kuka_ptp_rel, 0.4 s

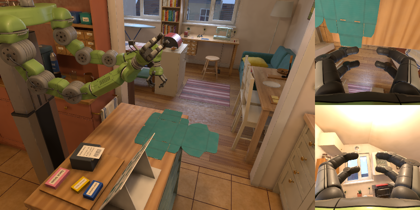R joints -5 26 37 58 41 27 27, 772 -216 634, 67 -24 70, -25 -96 -9, 37, tips 18 -26 131, 18 26 130, -18 26 130, -18 -26 130. L joints 5 40 35 35 53 -133 40, 682 237 208, 8 -6 -100, -99 9 -8, 36, tips 18 26 130, 18 -26 131, -18 -26 131, -18 26 131. Torso joints 841. Base. Camera 883 -1008 808, -13 85 -51, 98 17 3

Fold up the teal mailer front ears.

R: PTP_REL {A1 0.11, A2 1.16, A3 -3.41, A4 3.32, A5 -19.58, A6 -2.07, A7 -2.92}
R: GRIP(36.9)
L: PTP_REL {A1 -0.45, A2 3.37, A3 -3.88, A4 -0.07, A5 -0.80, A6 1.70, A7 -10.57}
L: GRIP(36.2)
